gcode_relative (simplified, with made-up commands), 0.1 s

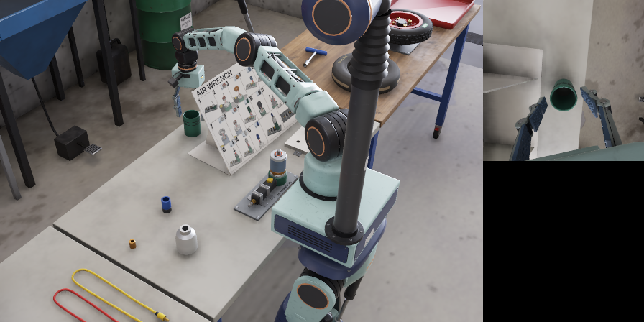R 677 -242 904, 0 0 -100, 95 30 0, 81. Base. Camera -408 1020 2029, 44 -64 -63, -83 -56 -1

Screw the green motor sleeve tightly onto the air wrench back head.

G91 G1 X-0.2 Y-0.7 Z-0.6
